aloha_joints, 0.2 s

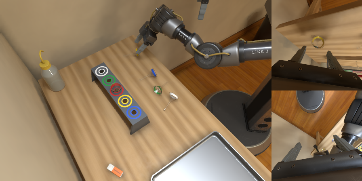R joints 146 -9 -132 99 -29 47 -156, 456 17 293, 0 0 -100, 0 100 0, 110. L joints 62 -5 -45 57 -60 -79 112, 720 28 66, 58 13 -81, -22 97 0, 70. Torso joints 738. Camera 589 790 802, 12 -55 -83, -99 -14 -4
[1.088, -0.080, -0.782, 0.987, -1.054, -1.372, 1.957, 0.63, 2.548, -0.159, -2.296, 1.727, -0.512, 0.827, -2.731, 1.00, 0.738]

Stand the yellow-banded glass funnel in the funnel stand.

[1.070, -0.060, -0.870, 0.977, -0.961, -1.312, 1.935, 0.63, 2.548, -0.159, -2.296, 1.727, -0.512, 0.827, -2.731, 1.00, 0.738]
